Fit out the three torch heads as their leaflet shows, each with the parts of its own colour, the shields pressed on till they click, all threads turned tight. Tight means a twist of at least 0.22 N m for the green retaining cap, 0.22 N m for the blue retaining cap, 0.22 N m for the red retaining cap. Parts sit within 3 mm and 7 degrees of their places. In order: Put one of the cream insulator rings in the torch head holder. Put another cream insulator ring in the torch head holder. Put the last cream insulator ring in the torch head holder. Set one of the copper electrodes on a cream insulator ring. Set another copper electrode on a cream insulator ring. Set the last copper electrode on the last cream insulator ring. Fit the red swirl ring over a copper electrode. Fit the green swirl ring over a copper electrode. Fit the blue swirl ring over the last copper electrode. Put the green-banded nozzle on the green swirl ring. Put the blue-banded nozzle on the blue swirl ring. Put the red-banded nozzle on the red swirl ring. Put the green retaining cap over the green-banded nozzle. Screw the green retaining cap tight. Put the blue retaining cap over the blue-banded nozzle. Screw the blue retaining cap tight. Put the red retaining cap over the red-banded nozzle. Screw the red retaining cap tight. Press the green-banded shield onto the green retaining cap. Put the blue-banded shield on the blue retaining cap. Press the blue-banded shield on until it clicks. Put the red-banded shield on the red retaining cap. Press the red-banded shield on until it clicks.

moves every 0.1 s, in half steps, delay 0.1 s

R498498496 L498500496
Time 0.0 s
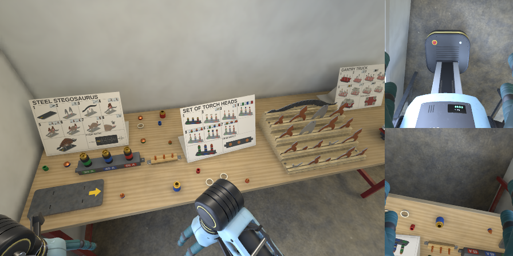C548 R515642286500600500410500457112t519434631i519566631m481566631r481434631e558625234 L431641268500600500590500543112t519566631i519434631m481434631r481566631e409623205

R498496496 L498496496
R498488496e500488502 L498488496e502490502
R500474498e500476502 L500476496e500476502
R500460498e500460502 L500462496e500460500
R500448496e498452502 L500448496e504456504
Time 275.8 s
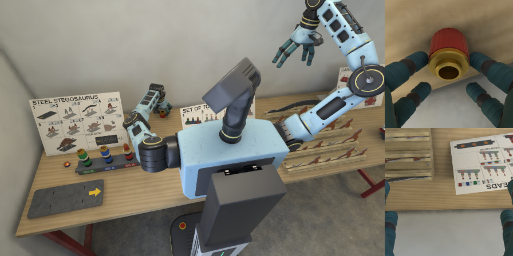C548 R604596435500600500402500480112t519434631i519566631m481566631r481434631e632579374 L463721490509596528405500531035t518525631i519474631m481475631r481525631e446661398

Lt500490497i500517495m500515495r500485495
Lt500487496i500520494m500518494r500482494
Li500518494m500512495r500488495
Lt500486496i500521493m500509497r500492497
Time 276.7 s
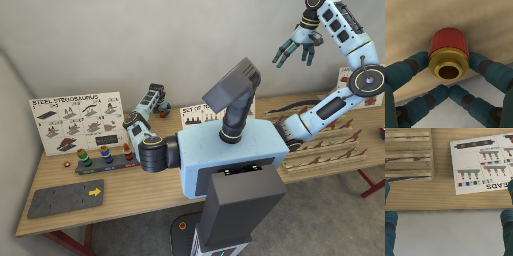C548 R604596435500600500402500480112t519434631i519566631m481566631r481434631e632579374 L463721490509596528405500531031t518523630i519476631m481493626r481507626e446661398

L494406480
L487388467
L480384450
L473388433t500487497i500520494m500501500r500499500
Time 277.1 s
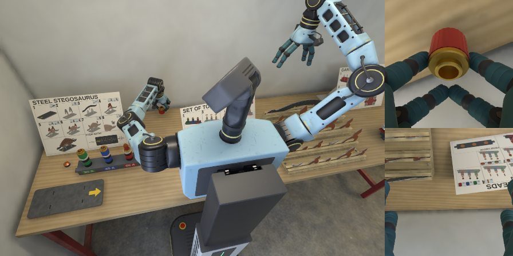C548 R604596435500600500402500480112t519434631i519566631m481566631r481434631e632579374 L462707487509595529405500531031t518523630i519476631m481493626r481507626e440657396

L468402415
L462414402
L459430392t500489497i500519495m500501500r500499500
L458440386t500491498i500516496m500498501r500502501
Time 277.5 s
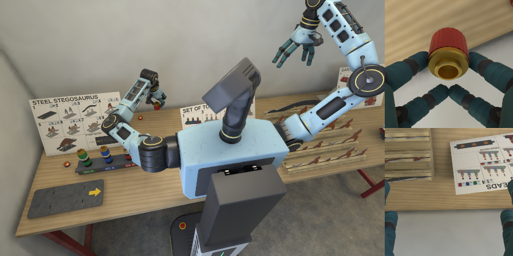C548 R604596435500600500402500480112t519434631i519566631m481566631r481434631e632579374 L458690476509595529405499531031t518523631i519475631m481493626r481507626e427654387

L455452383t500492498i500514496m500496501r500504501
L453460379t500494498i500512497m500494502r500506502
L454468376i500510497m500494502r500506502
L452472375i500512497m500497501r500503501
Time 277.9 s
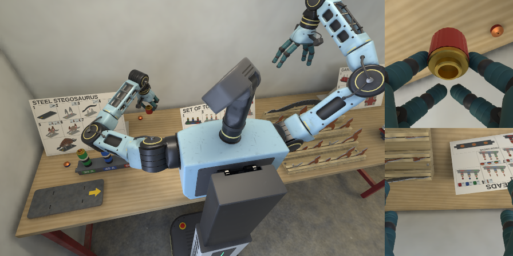C548 R604596435500600500402500480112t519434631i519566631m481566631r481434631e632579374 L450679453509595530405499531032t518523631i519475631m481490628r481510627e415650371

L451478373t500490497i500516495m500503499r500497499
L451482373t500487496i500521493m500509496r500491496
L453486372i500522492m500509496r500491496
L453490372t500487496
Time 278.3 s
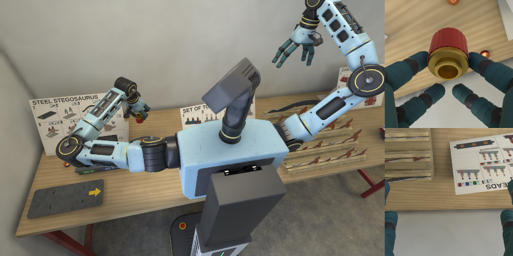C548 R603596435500600500402500480112t519434631i519566631m481566631r481434631e632579374 L442676434509595529405499531032t518523631i519475631m481488628r481512628e407640347

L453496372i500521493m500502499r500498499
L455504378t500488497i500519494m500501500r500500501
L466520405t500489497m500500501
L478532437i500518494m500499500r500501500
